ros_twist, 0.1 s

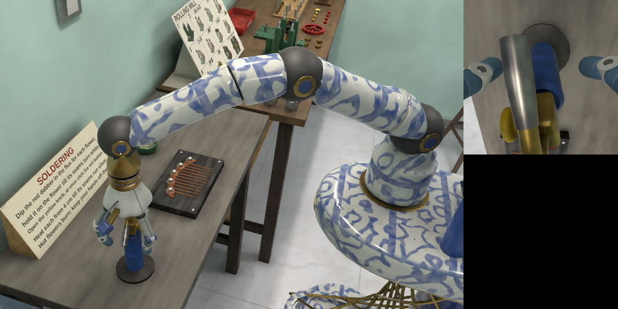R 575 323 106, -2 -1 -100, 88 -47 -1, 78, tips 0 -46 147, 41 23 147, -41 23 146. Base. Camera 239 884 821, 19 -77 -61, -96 -29 6

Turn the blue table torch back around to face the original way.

twist: {linear: {x: 0.000, y: 0.002, z: -0.009}, angular: {x: 0.00, y: 0.00, z: 0.00}}
gripper: {position: 0.078}
thumb: {thumb_x: 0.000, thumb_y: 0.000, thumb_z: 0.000}
index: {index_x: 0.000, index_y: 0.000, index_z: 0.000}
middle: {middle_x: 0.000, middle_y: 0.000, middle_z: 0.000}
cmd_vel: {linear: {x: 0.000, y: 0.000}, angular: {z: 0.00}}
